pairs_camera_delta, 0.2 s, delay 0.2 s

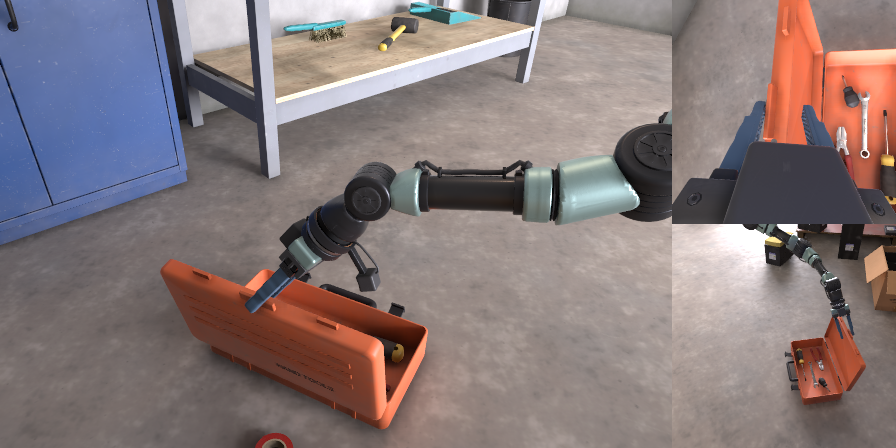R -104 106 748, -61 60 51, 45 -27 85, 41. Camera 779, 0 -82 -57

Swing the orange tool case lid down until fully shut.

position x=+43 y=-38 z=+71 rotation rx=-5.4 ry=-0.9 rz=+0.0 grip=-1
